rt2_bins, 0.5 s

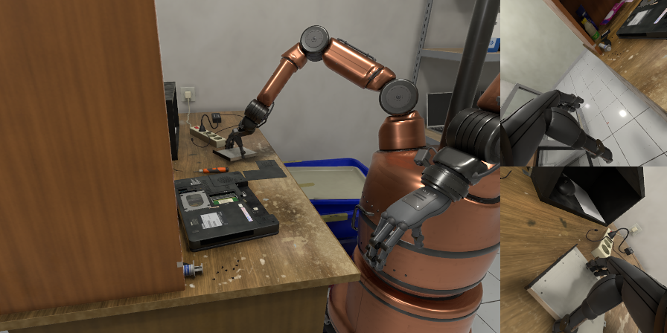R 464 -522 17, 5 0 -100, 31 -95 2, 81, tips 13 -16 100, 18 96 100, 3 96 101, -11 95 99. L 438 302 146, -1 0 -100, -100 0 1, 81, tips 13 10 103, 18 -89 104, 3 -89 105, -11 -90 102. Camera 803 627 483, -30 -86 -40, -94 33 0

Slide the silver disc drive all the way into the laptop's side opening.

0 128 128 134 128 128 128 0 127 128 128 128 127 129 128 127 128 128 129 128 128 128 128 128 128 128 0 128 128 128 128 128 128 128 128 128 128 128 128
